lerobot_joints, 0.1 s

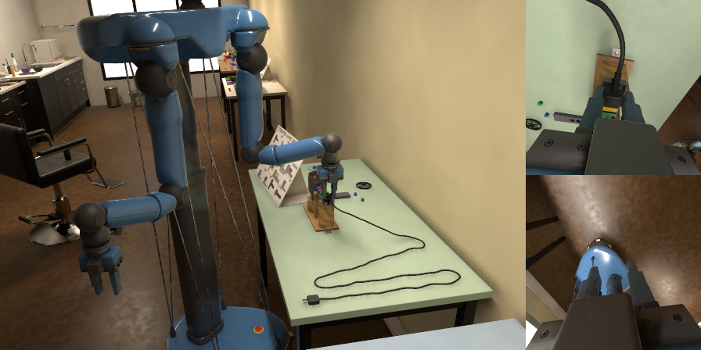R joints 80 -6 117 0 -111 -25, 133 -520 188, 0 0 -100, -82 -58 0, 40. L joints 18 -9 117 -8 -111 -65, 339 328 173, -10 10 -99, -70 -72 0, 29. Torso joints 833. Base. Camera 1028 -940 886, -57 72 -40, 79 61 -5
{"right_j1.pos": 80.2, "right_j2.pos": -5.8, "right_j3.pos": 116.8, "right_j4.pos": -0.1, "right_j5.pos": -111.2, "right_j6.pos": -25.4, "right_grip.pos": 43, "left_j1.pos": 17.9, "left_j2.pos": -8.9, "left_j3.pos": 116.6, "left_j4.pos": -7.6, "left_j5.pos": -111.3, "left_j6.pos": -64.8, "left_grip.pos": 31, "t1.pos": 832.9, "forward.pos": 0.0, "left.pos": 0.0, "turn_left.pos": 0.0}

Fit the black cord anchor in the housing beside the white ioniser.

{"right_j1.pos": 80.2, "right_j2.pos": -5.8, "right_j3.pos": 116.8, "right_j4.pos": -0.1, "right_j5.pos": -111.2, "right_j6.pos": -25.4, "right_grip.pos": 43, "left_j1.pos": 17.8, "left_j2.pos": -9.2, "left_j3.pos": 115.4, "left_j4.pos": -7.5, "left_j5.pos": -109.6, "left_j6.pos": -64.4, "left_grip.pos": 0, "t1.pos": 832.9, "forward.pos": 0.1, "left.pos": 0.0, "turn_left.pos": 0.0}
